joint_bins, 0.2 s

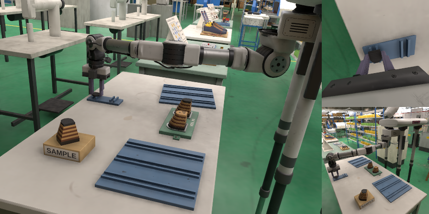R joints -29 91 96 42 84 87 70, 930 88 34, 0 -1 -100, -99 -12 0, 35. Torso joints 611. Base. Camera 276 1126 494, 29 -87 -39, -93 -35 8

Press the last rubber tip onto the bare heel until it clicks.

128 128 128 128 128 128 128 60 128 128 128 128
